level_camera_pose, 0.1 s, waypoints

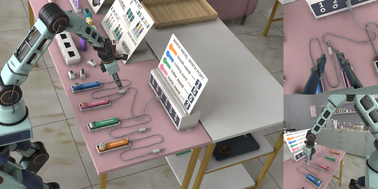R 31 1385 1510, 32 94 13, 39 -1 -92, 36. Base. Camera 1465, 8 69 72, 99 -11 0
R508846627532594513539499408036 B500500500

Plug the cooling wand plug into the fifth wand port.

R508847628532594513538499408036
